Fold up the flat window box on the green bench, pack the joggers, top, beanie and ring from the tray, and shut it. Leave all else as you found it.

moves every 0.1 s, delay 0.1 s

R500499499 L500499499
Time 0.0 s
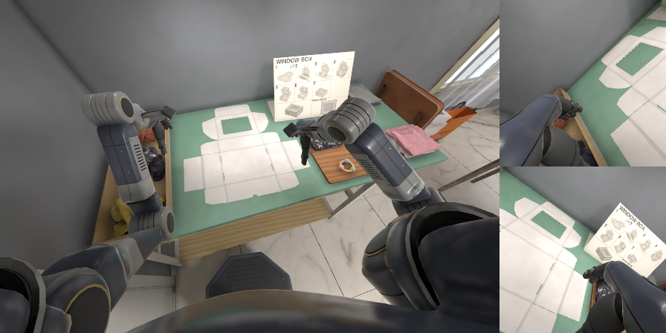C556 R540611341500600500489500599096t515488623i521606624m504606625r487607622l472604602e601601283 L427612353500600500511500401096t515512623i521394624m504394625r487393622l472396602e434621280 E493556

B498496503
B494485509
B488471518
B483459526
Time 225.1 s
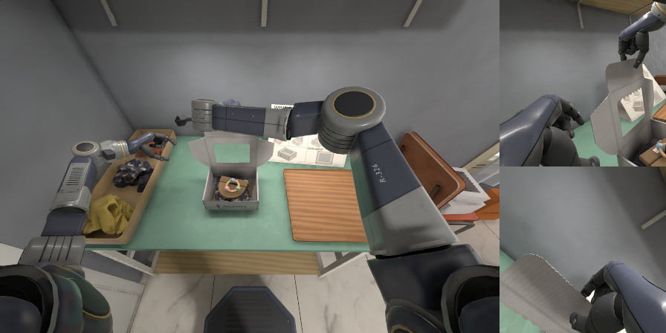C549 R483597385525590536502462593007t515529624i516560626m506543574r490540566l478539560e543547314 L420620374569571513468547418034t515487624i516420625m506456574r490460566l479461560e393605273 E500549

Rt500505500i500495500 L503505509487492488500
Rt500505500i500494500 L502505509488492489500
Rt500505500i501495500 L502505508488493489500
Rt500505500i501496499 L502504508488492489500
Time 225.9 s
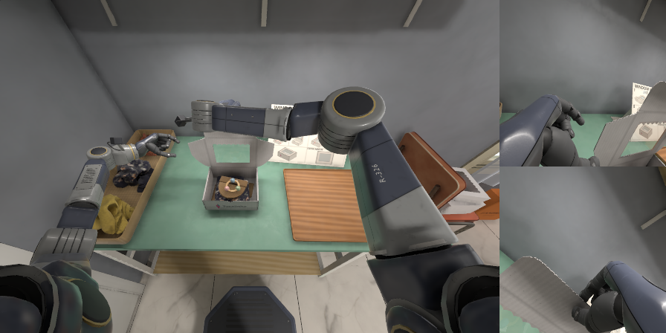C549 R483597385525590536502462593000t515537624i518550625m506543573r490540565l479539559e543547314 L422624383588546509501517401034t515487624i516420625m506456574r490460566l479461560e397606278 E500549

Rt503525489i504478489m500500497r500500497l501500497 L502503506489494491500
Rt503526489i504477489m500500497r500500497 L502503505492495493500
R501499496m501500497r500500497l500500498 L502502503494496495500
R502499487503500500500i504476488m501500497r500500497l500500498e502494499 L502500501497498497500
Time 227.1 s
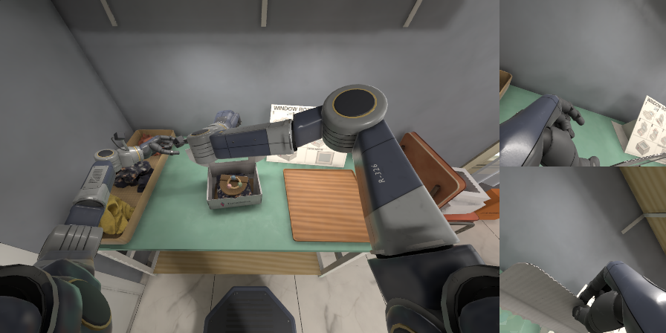C549 R482598375525580555502443582000t515537624i517548625m507544563r490541557l478541551e543547314 L422626386593534511512500401034t515487624i516420625m506456574r490460566l479461560e398606279 E500549

R501502493509500499500e493504500
R501503493509500500500r499501499e491502499
R501503492510500500500e492505500 Le498497502
R501504492510500500500e491508500
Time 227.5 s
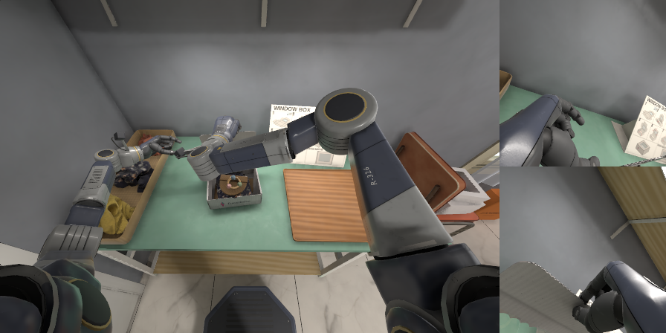C549 R482599373525571565501432574000t515537624i517548625m507545563r490542556l478542551e540548314 L422626386593534511512500401034t515487624i516420625m506456574r490460566l479461560e397606279 E500549

R501505492510500500500
R501506491510500500500
R501507491510500499500
R501508492510500499500
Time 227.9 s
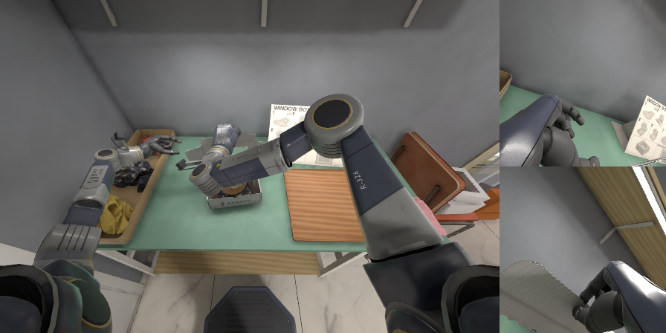C549 R482601370525561575501422563000t515538624i517549625m507545563r489543556l478542551e537552314 L422626386593534511512500401034t515487624i516420625m506456574r490460566l479461560e397606279 E500549

R500509492510500500500t505526488
R500512492509500500500
R500514492509500499500
R501513493508500499500
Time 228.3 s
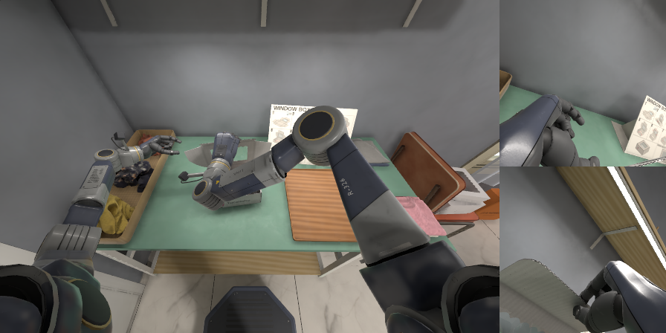C549 R482604367525549583501414551000t515539624i517549625m507545563r489543556l478542551e532559314 L422626386593534511512500401034t515487624i516420625m506456574r490460566l479461560e397606279 E500549

R501512494507500500500
hold
R502504499
hold
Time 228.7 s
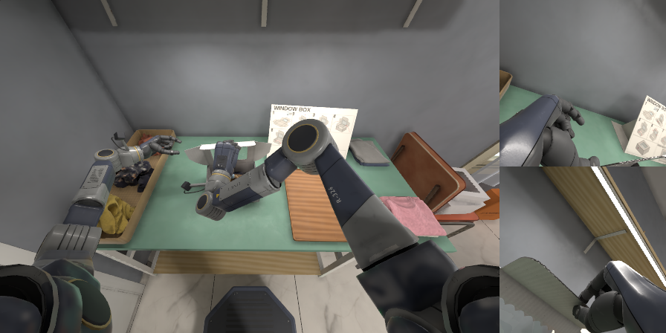C549 R482607365525542587501410543000t515539624i517549625m507545563r489543556l478542551e531562313 L422626386593534511512500401034t515487624i516420625m506456574r490460566l479461560e397605279 E500549

hold
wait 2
L502499499
L503499499
hold
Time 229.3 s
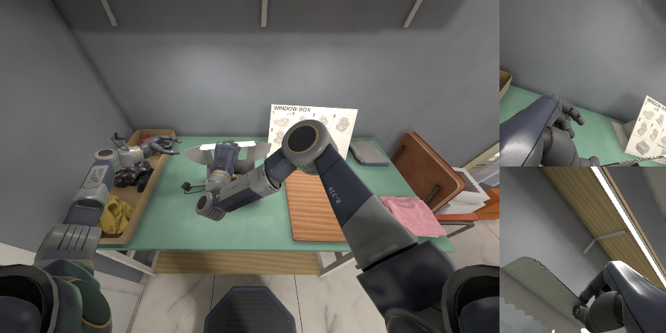C549 R482607365525542587501410543000t516539624i517549625m507545563r489543556l478542551e530562314 L423626386593534511512500401034t515487624i516420625m506456574r490460566l479461560e397606279 E500549

hold
R502502500t505524489i505478489
R502507497497500500500t502512496i502489496e498499500
R502512494494500500500t500499500i500501500e498501500
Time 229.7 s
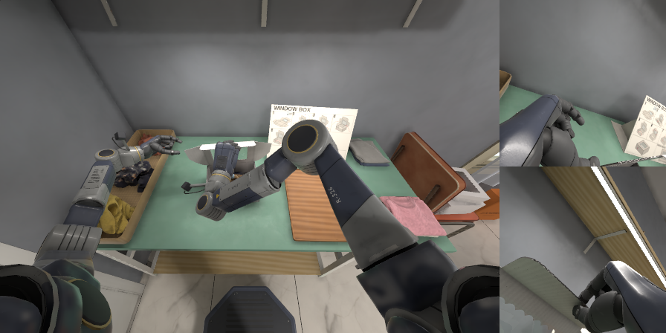C549 R482608365525542587501410544000t516539624i517550625m507545563r489543556l478542551e530562313 L423626386593534511512500401034t515487624i516420625m506456574r490460566l479461560e397606279 E500549

R501514493493501500500t500498500i500501500
R501514494493501499500t500498500i500502501
R501513495493500500500t500498499i499504500 L501498499
R501512496493500500500t500493499i498514500m500499503r500499502l500499502
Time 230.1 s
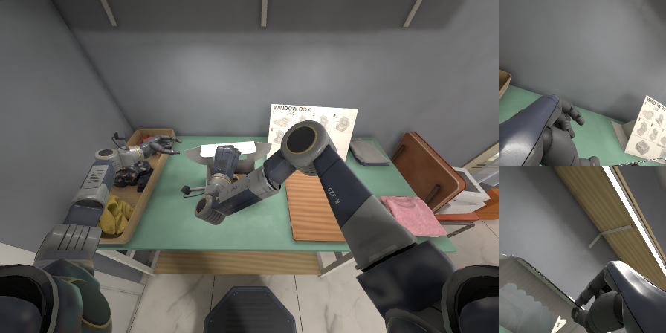C549 R482613362526550583501414551000t516534625i517552626m507545563r489543556l478542551e530564313 L423625386593534511512500401034t515487624i516420625m506456574r490460566l479461560e397606279 E500549

R501511498494500500500t500484500i498522499m500499507r500499503l500499503
R502511499494500500500t499476500i499529495m500498505r500498507l501498506
R502510500494500500500t499484500i500530494m499500506l501499504
R502509501494500500500t500495500m499500505r500500503l500500503
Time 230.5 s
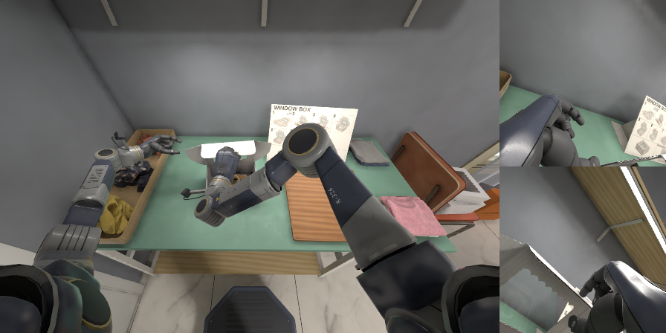C549 R482618362526557578501419559032t515515624i515580623m507543569r490540561l478540555e532565314 L423625386593534511512500401034t515487624i516420625m506456574r490460566l479461560e397606279 E500549

R502509502494500500500i501509498m500501504r500500502l500500502
R502509502493500500500i500499501r500500502
R501510504493500501500i500494503m500500501e501500500
R501510505494500501500i500491504m500500501r500500502l501500501 Le501497503
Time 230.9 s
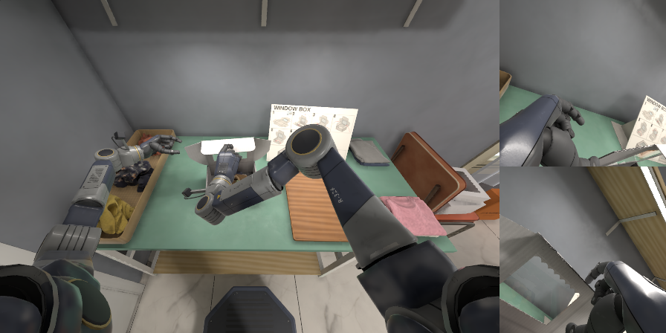C549 R482623363526564572500425567041t515513624i515595621m506544574r490540564l478540558e533566314 L423626386593534511512500401034t515487624i516420625m506456574r490460566l479461560e398605279 E500549

R502512506495500500500i500490503
R502512507496500500500i500489503
R501507504i500489502l500499501
R501504499499500500500i501491501
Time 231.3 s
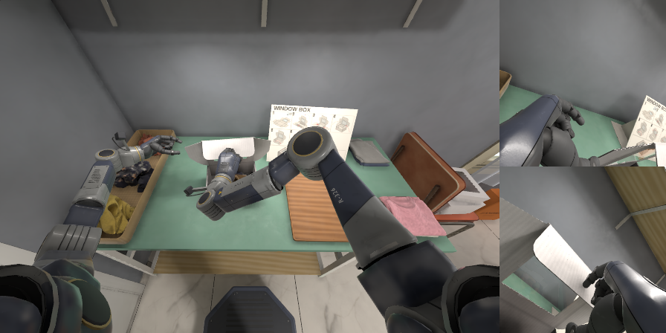C549 R482628365526569568501430571036t515514624i515585625m506543574r490540566l479540559e534568314 L423626386593534511512500401034t515487624i516420625m506456574r490460566l479461560e397606279 E500549

Ri501493500
R501500498
Ri500497500
Ri500499500
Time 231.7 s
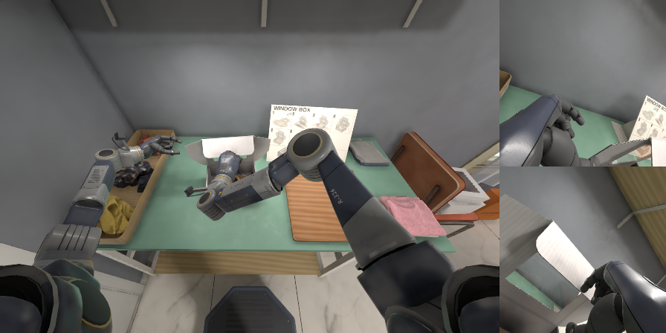C549 R482629365526569567501430572032t515514624i515577625m506544574r490540566l478539560e534568314 L423626386593534511512500401034t515487624i516420625m506456574r490460566l479461560e397606279 E500549

hold
Ri500501500
hold
Ri500501500
hold
